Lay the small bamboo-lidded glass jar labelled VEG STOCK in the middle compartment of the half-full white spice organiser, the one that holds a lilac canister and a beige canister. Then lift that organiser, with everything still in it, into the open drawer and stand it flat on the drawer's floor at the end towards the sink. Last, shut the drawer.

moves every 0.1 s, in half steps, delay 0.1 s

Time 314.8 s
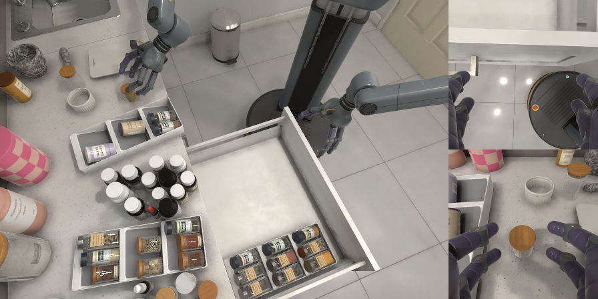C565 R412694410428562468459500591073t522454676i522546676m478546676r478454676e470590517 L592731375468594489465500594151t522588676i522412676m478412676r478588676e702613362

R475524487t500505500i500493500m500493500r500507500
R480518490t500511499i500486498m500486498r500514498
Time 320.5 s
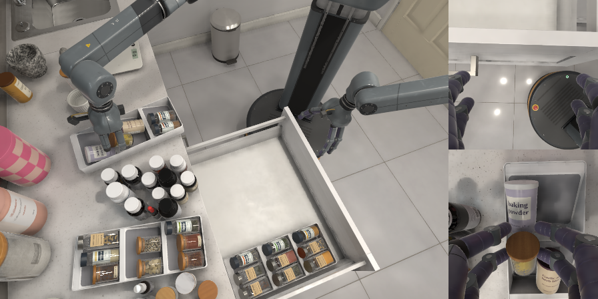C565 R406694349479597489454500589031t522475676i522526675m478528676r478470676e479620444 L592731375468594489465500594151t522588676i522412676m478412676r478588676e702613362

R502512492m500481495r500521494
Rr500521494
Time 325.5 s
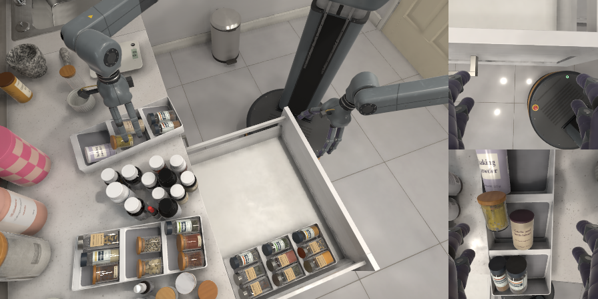C565 R416685368488599494455500589151t522412676i522588676m478587676r478412676e471623467 L592731375468594489465500594151t522588676i522412676m478412676r478588676e702613362

R500500500
hold
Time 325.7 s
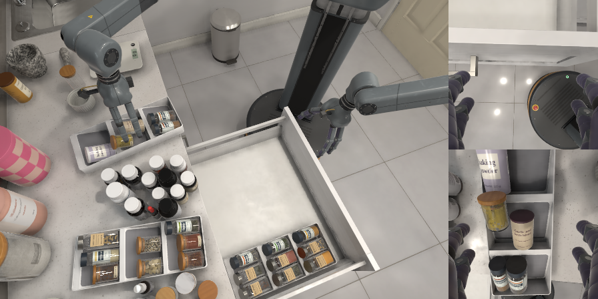C565 R416685368487599494455500589151t522412676i522588676m478587676r478412676e471623467 L592731375468594489465500594151t522588676i522412676m478412676r478588676e702613362

hold
hold
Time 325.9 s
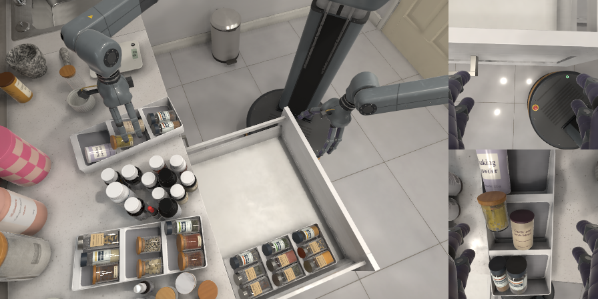C565 R416685368487599494455500589151t522412676i522588676m478587676r478412676e471623467 L592731375468594489465500594151t522588676i522412676m478412676r478588676e702613362

hold
hold
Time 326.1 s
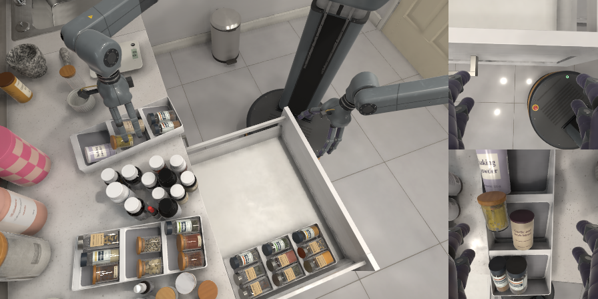C565 R416685368487599494455500589151t522412676i522588676m478587676r478412676e471623467 L592731375468594489465500594151t522588676i522412676m478412676r478588676e702613362

hold
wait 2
R483496498497500505500
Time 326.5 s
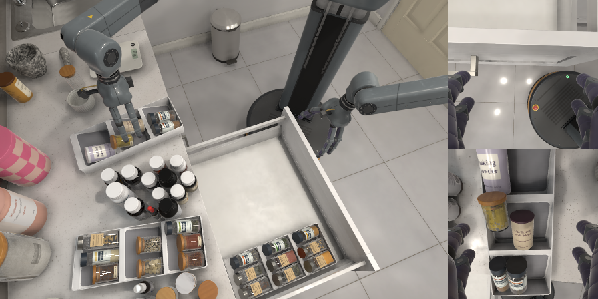C565 R416685368487599494455500589151t522412676i522588676m478587676r478412676e471623467 L592731375468594489465500594151t522588676i522412676m478412676r478588676e702613362

R462490496495500511500
R438484494492500516500
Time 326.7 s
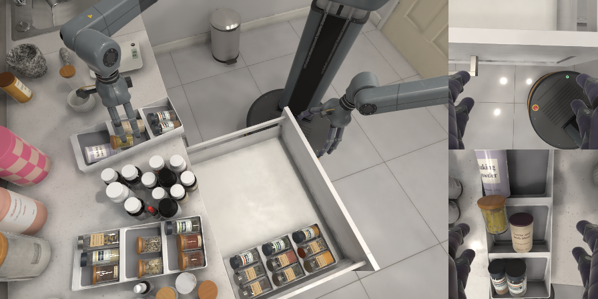C565 R413685367485599493455500589151t522412676i522588676m478587676r478412676e471623467 L592731375468594489465500594151t522588676i522412676m478412676r478588676e702613362

R421482492487500521500
R418488490487500522500
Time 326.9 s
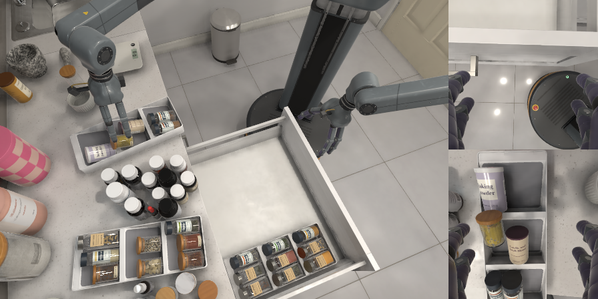C565 R406683367479597490455500589151t522412676i522588676m478587676r478412676e471622467 L592731375468594489465500594151t522588676i522412676m478412676r478588676e702613362

R425498489489500521500
R445518488493500514500
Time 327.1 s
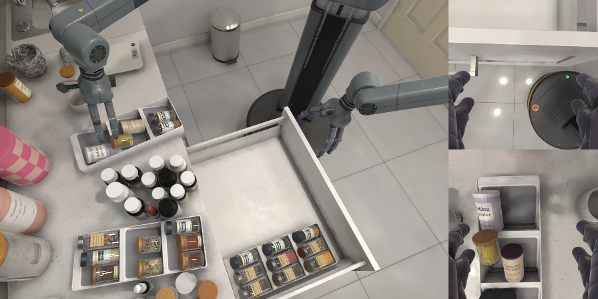C565 R396682366471595485455500589151t522412676i522588676m478587676r478412676e470621467 L592731375468594489465500594151t522588676i522412676m478412676r478588676e702613362

R467538490
R488542496498500504500
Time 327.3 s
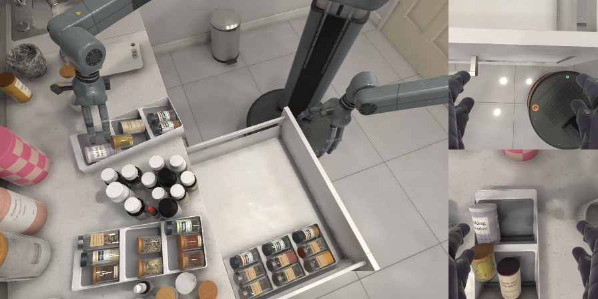C565 R391685364468593484455500589151t522412676i522588676m478587676r478412676e471620464 L592731375468594489465500594151t522588676i522412676m478412676r478588676e702613362

R504536502
R517526511e502520523
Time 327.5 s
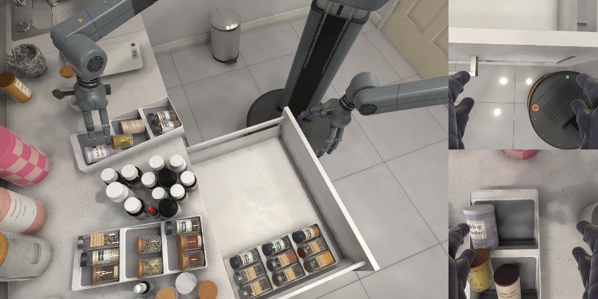C565 R390689364467593483455500589151t522412676i522588676m478587676r478412676e472621463 L592731375468594489465500594151t522588676i522412676m478412676r478588676e702613362

R524516514e500520531
R529516517
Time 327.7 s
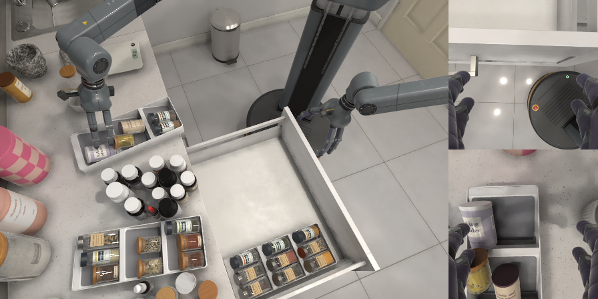C565 R392692365467593483455500589151t522412676i522588676m478587676r478412676e472623465 L592731375468594489465500594151t522588676i522412676m478412676r478588676e702613362

R529512513
R529514514
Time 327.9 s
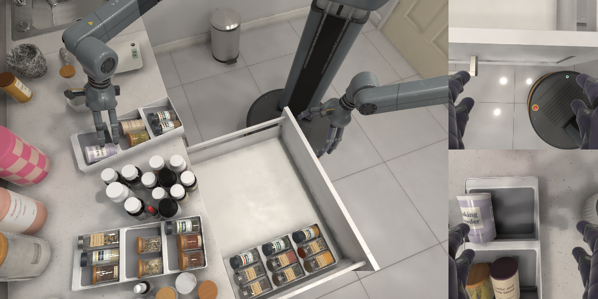C565 R395693367466593483455500589151t522412676i522588676m478587676r478412676e471625469 L592731375468594489465500594151t522588676i522412676m478412676r478588676e702613362

R527510513
R523490512
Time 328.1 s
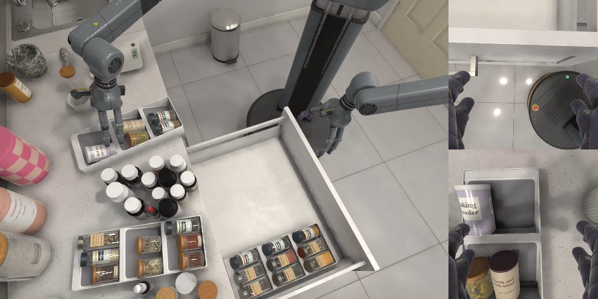C565 R398695368466593483455500589151t522412676i522588676m478587676r478412676e471626472 L592731375468594489465500594151t522588676i522412676m478412676r478588676e702613362

R522470509501500498500
R529456505504500493500
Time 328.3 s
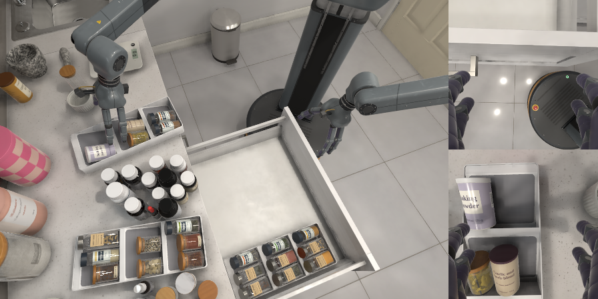C565 R401693369466593483455500589151t522412676i522588676m478587676r478412676e471626475 L592731375468594489465500594151t522588676i522412676m478412676r478588676e702613362

R538458499507500486500
R547470492512500477500
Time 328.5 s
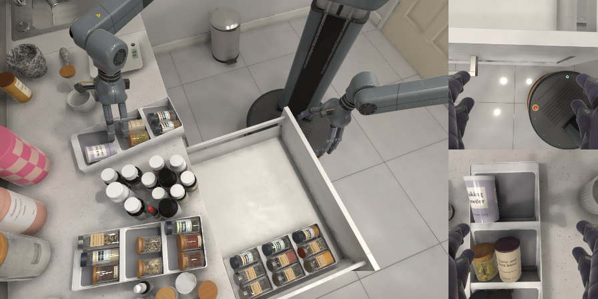C565 R405688370469594484455500589151t522412676i522588676m478587676r478412676e470624477 L592731375468594489465500594151t522588676i522412676m478412676r478588676e702613362

R551488488515500474500
R542498488513500478500
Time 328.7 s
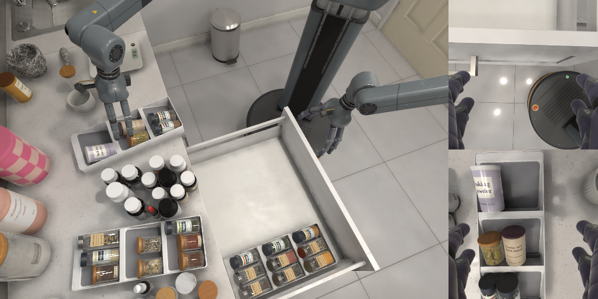C565 R410685369478597488455500589151t522412676i522588676m478587676r478412676e470623474 L592731375468594489465500594151t522588676i522412676m478412676r478588676e702613362

R529498492508500484500
R515498496504500491500
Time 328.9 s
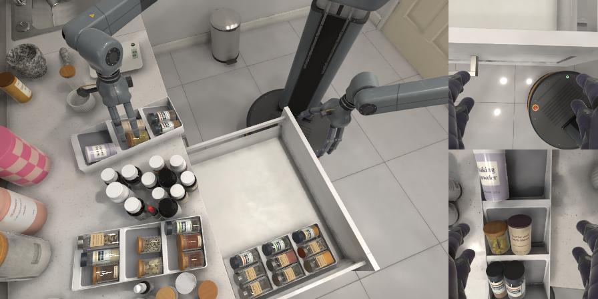C565 R415686368485599493455500589151t522412676i522588676m478587676r478412676e471623469 L592731375468594489465500594151t522588676i522412676m478412676r478588676e702613362

hold
R502500501
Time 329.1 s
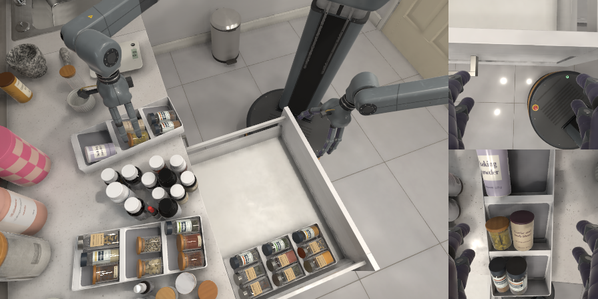C565 R416685368487599494455500589151t522412676i522588676m478587676r478412676e471623467 L592731375468594489465500594151t522588676i522412676m478412676r478588676e702613362

hold
hold
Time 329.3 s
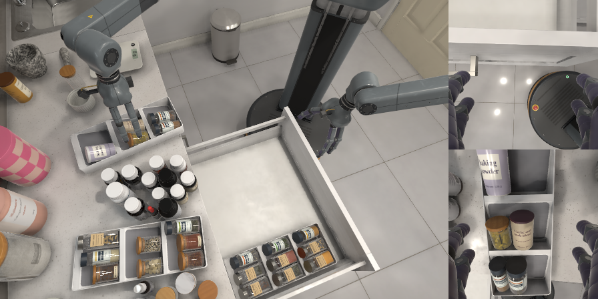C565 R416685368488599494455500589151t522412676i522588676m478587676r478412676e471623467 L592731375468594489465500594151t522588676i522412676m478412676r478588676e702613362

hold
hold
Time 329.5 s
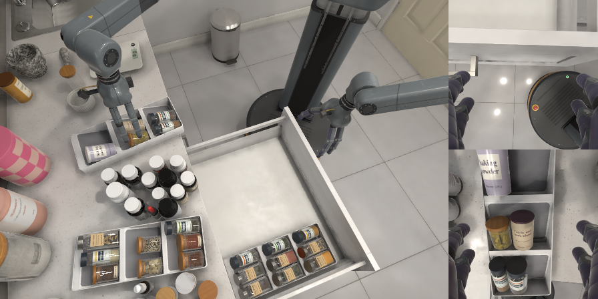C565 R416685368488599494455500589151t522412676i522588676m478587676r478412676e471623467 L592731375468594489465500594151t522588676i522412676m478412676r478588676e702613362

hold
hold
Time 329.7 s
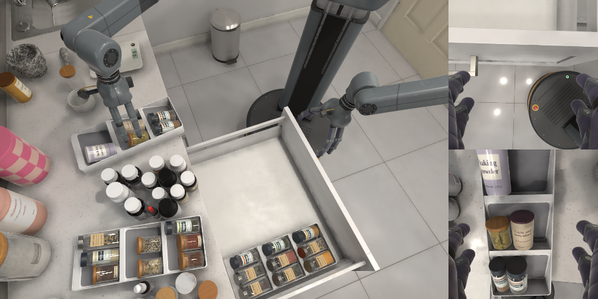C565 R416685368488599494455500589151t522412676i522588676m478587676r478412676e471623467 L592731375468594489465500594151t522588676i522412676m478412676r478588676e702613362

hold
hold
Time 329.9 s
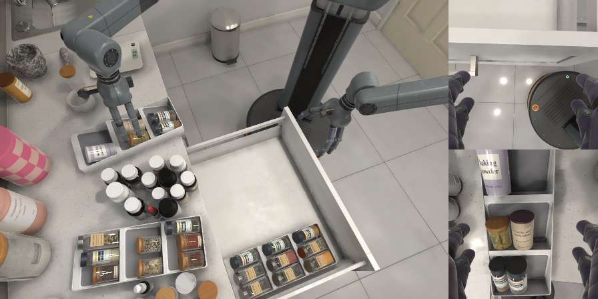C565 R416685368488599494455500589151t522412676i522588676m478587676r478412676e471623467 L592731375468594489465500594151t522588676i522412676m478412676r478588676e702613362

hold
hold
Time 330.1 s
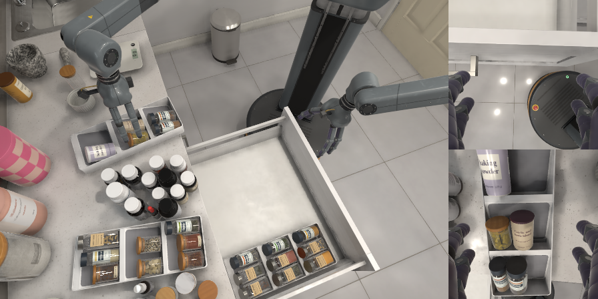C565 R416685368488599494455500589151t522412676i522588676m478587676r478412676e471623467 L592731375468594489465500594151t522588676i522412676m478412676r478588676e702613362

Rt500495497i500505498m500506498r500495498
Rt500484490i500515492m500515492r500485492
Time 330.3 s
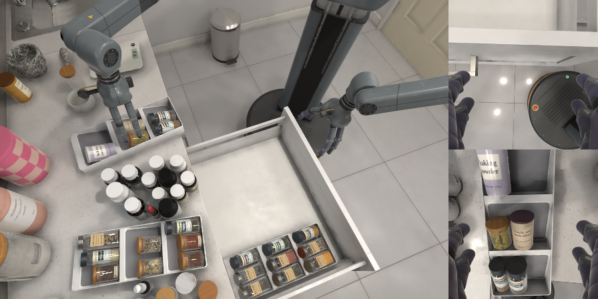C565 R416685368488599494455500589151t522412676i522588676m478588676r478412676e471623467 L592731375468594489465500594151t522588676i522412676m478412676r478588676e702613362

Rt500478484i500523486m500523486r500477486
Rt500480484i500523485m500522485r500478485
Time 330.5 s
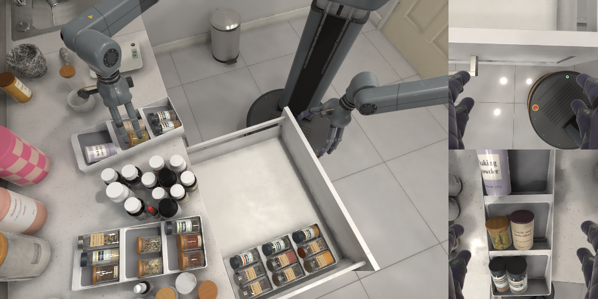C565 R416685368488599494455500589151t522401670i522597671m478597671r478403672e471623467 L592731375468594489465500594151t522588676i522412676m478412676r478588676e702613362

Rm500515490
Rt500495495r500493495
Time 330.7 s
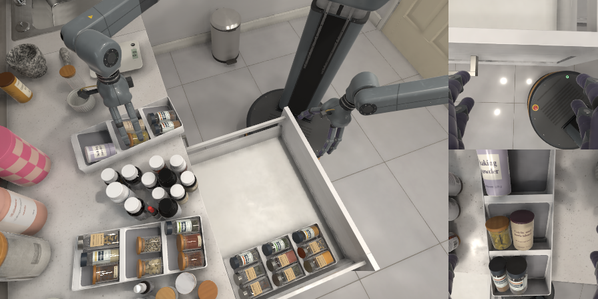C565 R416685368488599494455500589151t522388659i522612662m478611662r478389662e471623467 L592731375468594489465500594151t522588676i522412676m478412676r478588676e702613362

Rr500497498
hold
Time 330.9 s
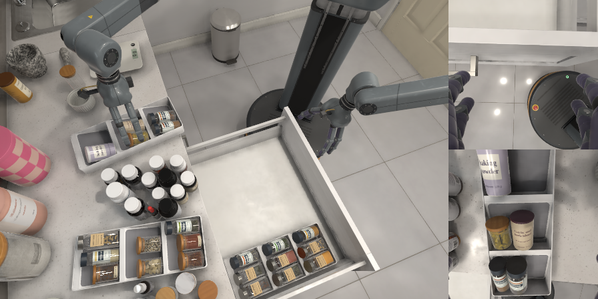C565 R416685368488599494455500589151t522385656i522615659m478616659r478385659e471623467 L592731375468594489465500594151t522588676i522412676m478412676r478588676e702613362

hold
R500516500t500506505i500495502m500495502r500505502
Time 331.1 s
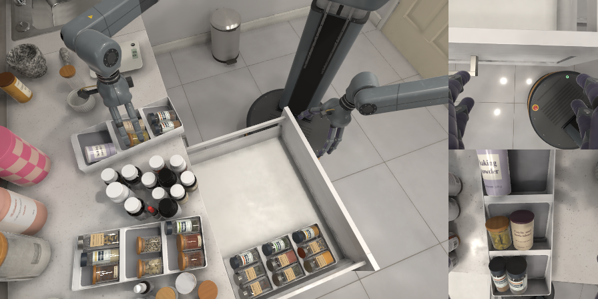C565 R416685368488599494455500589151t522385656i522616659m478616659r478384659e471623467 L592731375468594489465500594151t522588676i522412676m478412676r478588676e702613362

R502534501t500514512i500487508m500487508r500513508
R503548499i500487508m500487508r500513508
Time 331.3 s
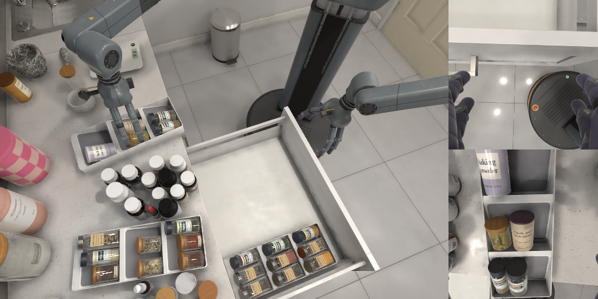C565 R416688368488599494455500589151t522389659i522612661m478613660r478387660e471623467 L592731375468594489465500594151t522588676i522412676m478412676r478588676e702613362

R502554496t500511508i500488507m500489507r500511507
R502552496t500509506i500492505m500491505r500508505
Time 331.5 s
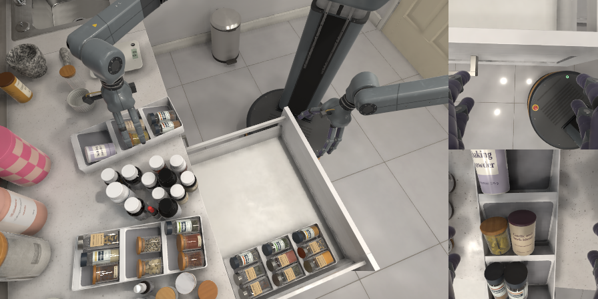C565 R416693368488599494455500589151t522398667i522604666m478604666r478396666e472625467 L592731375468594489465500594151t522588676i522412676m478412676r478588676e702613362

R504548497t500501501i500495504m500493504r500507504
R504542496t500501501i500496503m500494504r500506504
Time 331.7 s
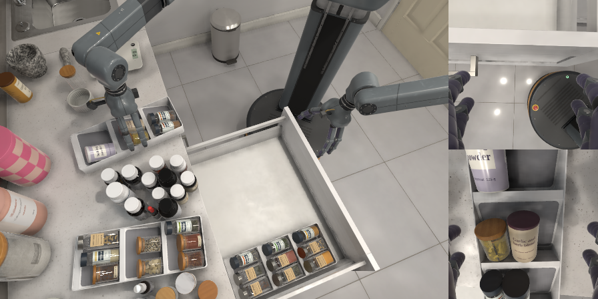C565 R416699367488599494455500589151t522403671i522599669m478599669r478401669e473627466 L592731375468594489465500594151t522588676i522412676m478412676r478588676e702613362

R503536495t500505503i500492505m500492505r500508505
R503530495t500510506i500487505m500489505r500511505
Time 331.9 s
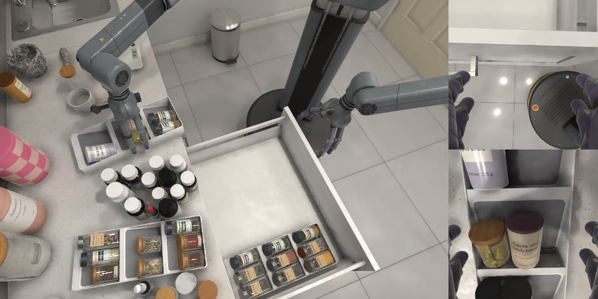C565 R417704367488599494455500589151t522403670i522596671m478596671r478404671e474628465 L592731375468594489465500594151t522588676i522412676m478412676r478588676e702613362

R502526496t500510505i500488504m500488504r500512504
R501514498t500509502i500490502m500490502r500511502
